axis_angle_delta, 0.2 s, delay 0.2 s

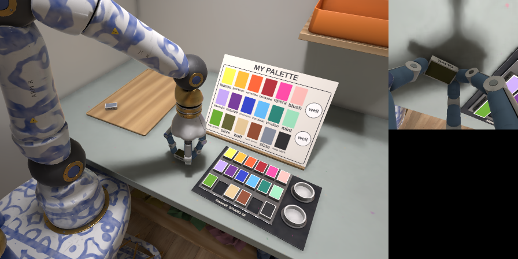R 263 -225 31, 0 -1 -100, -16 -99 1, 31, tips 0 -46 146, 10 7 147, -10 7 147. Base. Camera -199 -407 540, 72 26 -64, 37 -93 4

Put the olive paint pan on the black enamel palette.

position: -0.7 -2.6 2.2; rotation: 0.00 0.00 1.00 22.8; gripper: 1.6; thumb: 0.0 0.5 -0.1; index: 0.0 -0.3 -0.1; middle: 0.0 -0.4 -0.1
